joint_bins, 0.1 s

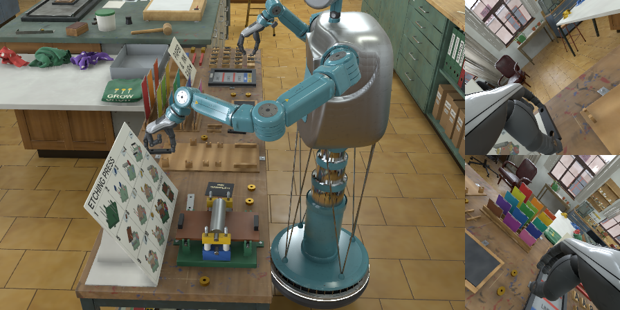R joints -11 54 44 136 65 -94 18, 345 -421 210, 0 0 -100, 100 0 0, 27, tips 14 26 124, 21 68 125, 4 68 125. L joints 72 41 -66 79 47 -65 44, 637 287 119, 1 0 -100, -99 -10 -1, 47, tips 15 -4 125, 15 -88 126, 6 -45 63. Torso joints 351. Base. Camera 340 1636 949, 3 -85 -53, -100 -4 0

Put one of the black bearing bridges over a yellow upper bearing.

128 128 128 128 128 128 128 73 128 128 128 128 128 128 128 128 128 128 140 132 138 135 125 123 85 128 128 128 128 128 128 128 128 128 128 128 128 128
